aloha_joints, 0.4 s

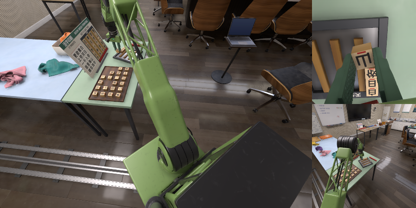R joints 8 50 78 0 53 40, 998 -139 65, -1 0 -100, 75 66 0, 27. Torso joints 539. Base. Camera -1 153 669, 47 -33 -82, -57 -82 0
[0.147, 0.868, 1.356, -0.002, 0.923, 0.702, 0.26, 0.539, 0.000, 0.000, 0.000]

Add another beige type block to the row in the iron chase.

[0.165, 0.916, 1.271, 0.002, 0.957, 0.883, 0.20, 0.539, 0.000, 0.000, 0.000]
